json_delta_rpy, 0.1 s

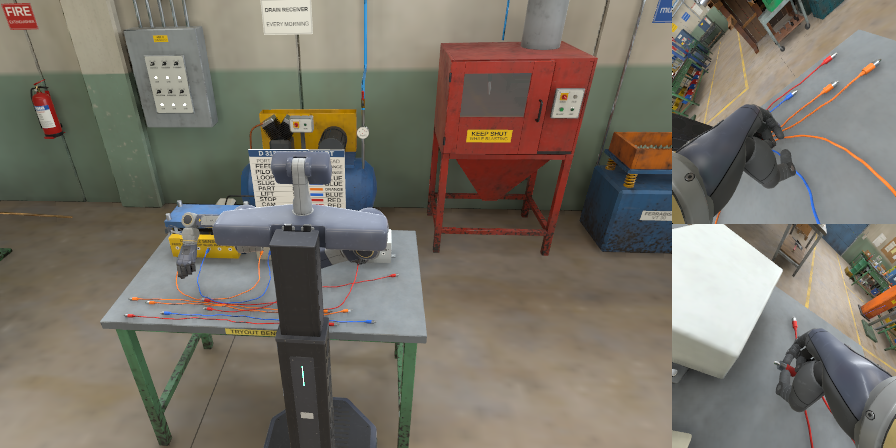R 439 -146 47, 5 0 -100, -9 -100 0, 0, tips 16 37 105, 18 59 107, 7 45 63, -10 43 56, -22 42 51. L 264 581 77, 0 2 -100, 100 1 0, 9, tips 17 -30 106, 17 -65 108, 6 -43 74, -10 -40 66, -21 -39 59. Base. Camera -1208 -265 1232, 85 11 -51, 11 -99 -3

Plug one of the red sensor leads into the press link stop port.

{"right": {"position": {"x": -12.4, "y": -0.6, "z": 1.6}, "rotation": {"roll": 0.0, "pitch": 0.2, "yaw": 0.7}}}
